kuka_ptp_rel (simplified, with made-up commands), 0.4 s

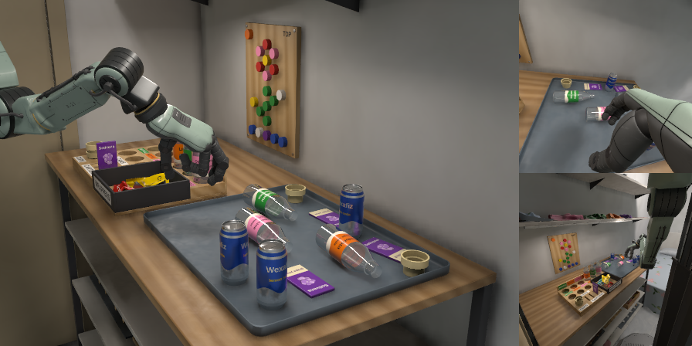R joints 98 26 89 30 -91 -17, 129 -598 168, 27 18 -95, 39 -92 -7, 68, tips 20 12 149, 30 99 150, 8 99 150, -13 48 80. Torso joints 693. Base. Camera -825 -1163 523, 87 38 -31, 40 -92 0

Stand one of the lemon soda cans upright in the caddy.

PTP_REL {A1 0.86, A2 7.67, A3 -11.67, A4 -7.97, A5 9.07, A6 -5.25}
